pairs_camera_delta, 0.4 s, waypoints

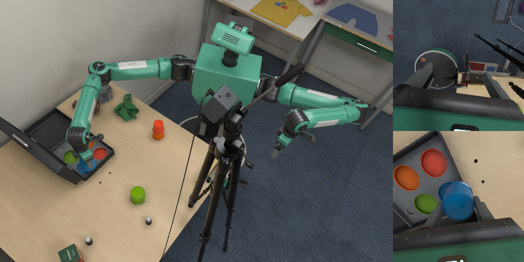R -524 140 1441, -11 57 81, 64 67 -38, 63. L 385 75 1387, -11 57 81, -64 59 -50, 110. Base. Camera 1418, 11 -58 -81

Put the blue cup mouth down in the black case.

R: position x=-25 y=-5 z=+15 rotation rx=-0.3 ry=-0.4 rz=-0.3 grip=-2 | L: position x=+1 y=+0 z=+0 rotation rx=+0.1 ry=-0.2 rz=+0.2 | base forward=+0 left=+0 turn_left=+0.0
